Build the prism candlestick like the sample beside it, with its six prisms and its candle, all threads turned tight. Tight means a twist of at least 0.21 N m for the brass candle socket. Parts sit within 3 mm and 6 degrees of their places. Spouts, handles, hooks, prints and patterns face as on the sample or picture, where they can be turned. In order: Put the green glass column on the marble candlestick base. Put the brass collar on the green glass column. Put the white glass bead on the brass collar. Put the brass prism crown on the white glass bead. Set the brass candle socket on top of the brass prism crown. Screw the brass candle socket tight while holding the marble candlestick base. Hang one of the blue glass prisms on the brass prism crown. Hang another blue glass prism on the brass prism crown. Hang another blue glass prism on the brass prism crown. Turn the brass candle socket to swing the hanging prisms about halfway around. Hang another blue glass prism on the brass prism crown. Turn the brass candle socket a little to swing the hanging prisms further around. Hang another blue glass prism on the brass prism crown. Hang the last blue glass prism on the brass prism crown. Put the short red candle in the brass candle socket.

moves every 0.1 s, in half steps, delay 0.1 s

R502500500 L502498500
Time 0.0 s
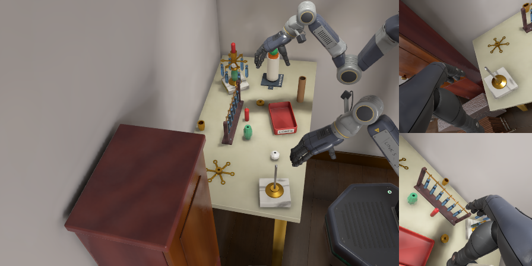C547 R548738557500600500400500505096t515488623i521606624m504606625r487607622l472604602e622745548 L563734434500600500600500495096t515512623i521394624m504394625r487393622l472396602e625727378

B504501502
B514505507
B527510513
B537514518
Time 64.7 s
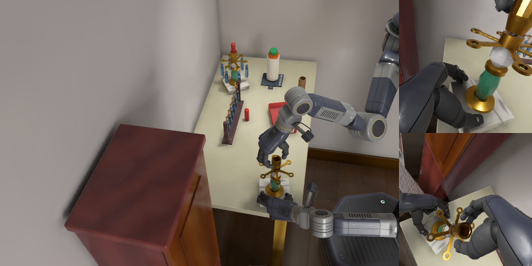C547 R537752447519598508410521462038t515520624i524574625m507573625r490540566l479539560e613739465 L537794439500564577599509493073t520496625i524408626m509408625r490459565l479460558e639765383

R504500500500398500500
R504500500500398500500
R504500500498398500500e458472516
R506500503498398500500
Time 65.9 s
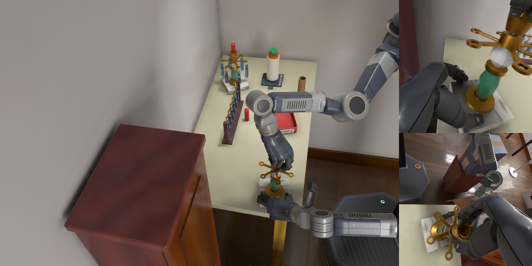C547 R538752447486598516566521427038t515520624i524574625m507573625r490540566l479539560e595717468 L537794439500564577599509493073t521496625i524408626m509408625r490459565l479460558e639766383

R502500504500460502500e495464493
R502500504500434502500e490446497
R504498504500416500500e486436503
R502496504500424500500e485448509
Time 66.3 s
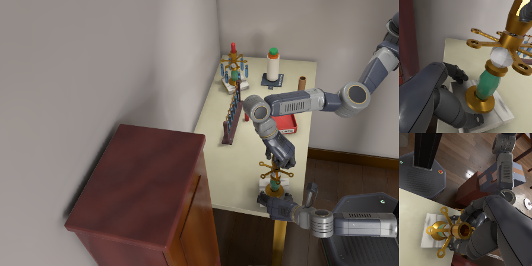C547 R538752447481598508590521461038t515520624i524574625m507573625r490540566l479539560e594708466 L537794439500564577599509493073t521496625i524408626m509408625r490459565l479460558e639765383

R501498506500446500500e491466507
R499498506500472500500
hold
R502500504
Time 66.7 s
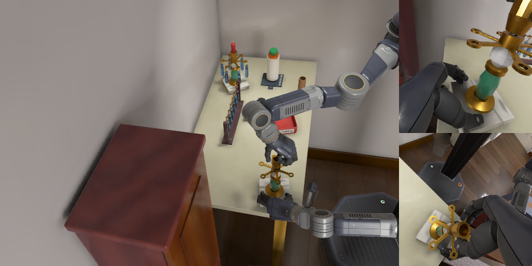C547 R538752447479598501598521493038t515520624i524574625m507573625r490540566l479539560e593700468 L537794439500564577599509493073t521496625i524408626m509408625r490459565l479460558e639766383

hold
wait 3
R502502504
R501502506
hold
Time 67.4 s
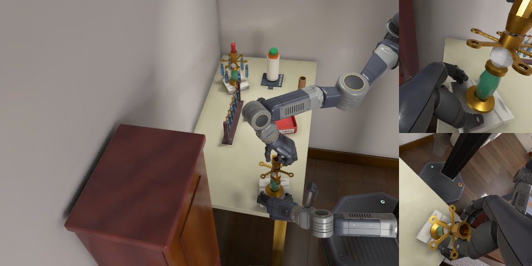C547 R538752448480598501598520493038t515520624i524574625m507573625r490540566l479539560e593700468 L537794439500564577599509493073t521496625i524408626m509408625r490459565l479460558e639766383

hold
Rt500501500
Rt500505500i500492500m500495500
Ri500491500
Rt500505500i500496500m500495500
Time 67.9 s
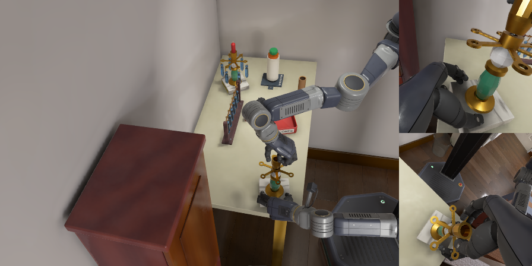C547 R538752448480598501598520493037t515521624i524573625m507573625r490540566l479539560e593700467 L537794439500564577599509493073t521496625i524408626m509408625r490459565l479460558e639766383

Rt500499500i500499500m500495500
Rt501509498i499496499m500496499r500500499
Rt502524493i498488497m499490496r500500497l500500498
Rt503530490i498486496m499488495l501500497
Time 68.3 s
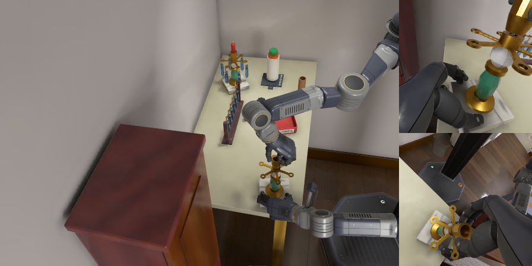C547 R538752448480598501598520493027t515525624i524567625m507567625r490540566l479539559e593700467 L537794439500564577599509493073t521496625i524408626m509408625r490459565l479460558e639766383

Rt503527491r500500497
R502498500500516502500m500487495r500500497l501501497
R502498500500540502500t502525492m500488495r500500497
R502500498500566500500t502524492i498488497r500500497l500500498
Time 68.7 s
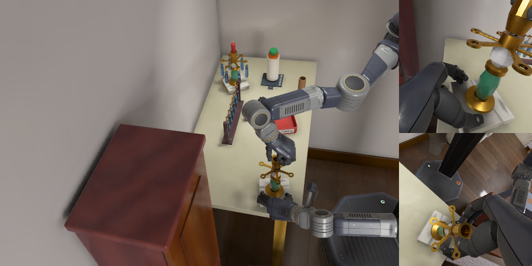C547 R538752448480598503596521484025t515526624i524565625m506567625r490540562l480539556e593700467 L537794439500564577599509493073t521496625i524408626m509408625r490459565l479460558e639766383

R500500498500590500500t502523493i498489497m499489496r500500497l500500498e520496478
R498500498500602502500t502521493i499490497l500500498
R498500498500604502500t502520494i499491497m499490496r500501497l500501498
R498500500500604500500e540494466
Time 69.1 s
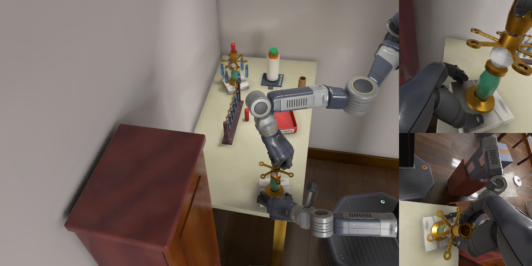C547 R538752448487598516563521425025t515526624i524565625m506567625r490540558l479540553e598700462 L537794439500564577599509493073t521496625i524408626m509408625r490459565l479460558e639765383

R496500500500604500500t502521494i498490497l500501499
R496500502502604500500r499501499l500501499
R496500502502606500500t503522493m500489496e551500467
R496500504502606500500
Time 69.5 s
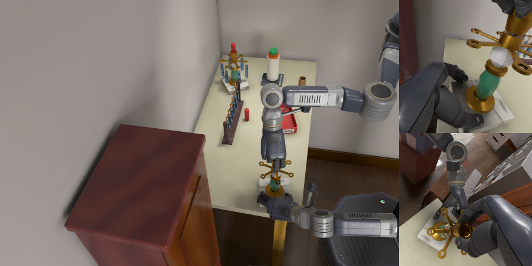C547 R538752447503598520490521403025t514526624i524565625m506567625r490542557l478541551e608700454 L537794439500564577599509493073t521496625i524408626m509408625r490459565l479460558e639766383

R495500506502604502500t503523493r500502499l500501500
R497500506502604502500e557514475
R497500508500606500500
R497500508500606498500
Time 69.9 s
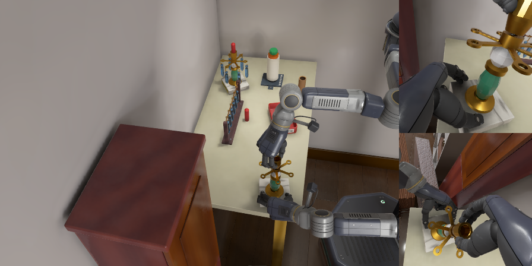C547 R537752447515598514429520433025t515526624i524565625m506567625r490543556l478542551e621702448 L537794439500564577599509493073t521496625i524408626m509408625r490459565l479460558e639765383

R499500508500606498500e533520491
R501500508500606500500e525518494
R501500508500606500500e506522501
R501500508500606498500t501521493e491518505
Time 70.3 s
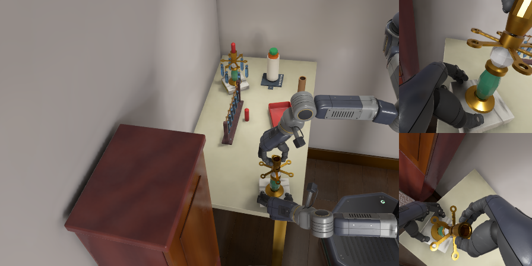C547 R537752448520598496403520515025t515526624i524566625m507568625r490543556l478542551e629706445 L537794439500564577599509493073t521496625i524408626m509408625r490459565l479460558e639766383

R503500508500606498500e475506508
R503500506500606498500e463500512
R505500507500606498500
R505500507498606498500e442478520
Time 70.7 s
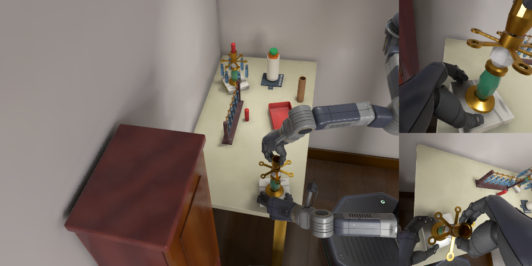C547 R537752448513598484437520575025t515526624i524565625m507567625r490543556l478542551e625709447 L537794439500564577599509493073t521496625i524408626m509408625r490459565l479460558e639765383

R506500505498606500500t502522493i498489497
R508500505498592498500
R506498503498570498500
R506498503498544498500
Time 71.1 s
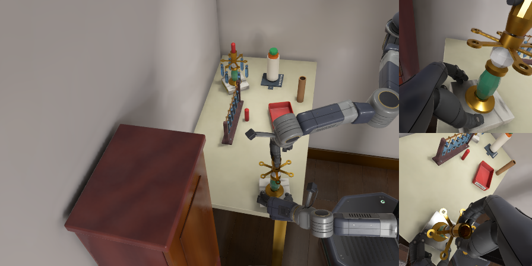C547 R537752448497598480513520597025t514526624i524564625m506567625r490543556l478542551e613705452 L537794439500564577599509493073t521496625i524408626m509408625r490459565l479460558e639765383

hold
hold
Ri499492497m499491496
Rt501511498i499496499m500495498
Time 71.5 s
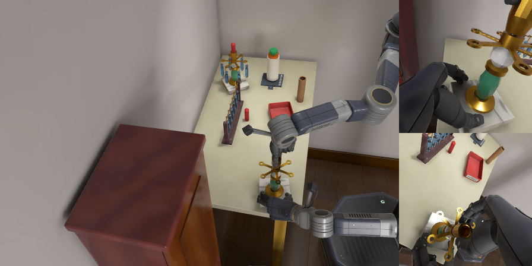C547 R537752448494598481525520595025t514525624i524564625m506566625r490543556l478542551e608703454 L537794439500564577599509493073t521496625i524408626m509408625r490459565l479460558e639766383

Rt500499500i499500500m501500500
Rt500498500i500501500m500502500
Rt500498500i500503500m500503500
R502500500498500500500t500498500i500504500m500505500
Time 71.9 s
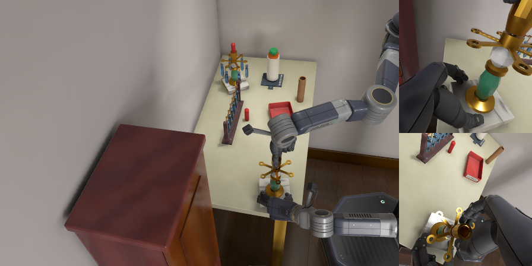C547 R538752449494598481525520595030t514522624i524566625m507567625r490543556l478542551e608703454 L537794439500564577599509493073t521496625i524408626m509408625r490459565l479460558e639766384

Rt500497499i500506500m500505500r500498502l500499502
Ri500505500r500499504
Rt500499500r500498507l501498505
R500500502498484500500l500499504
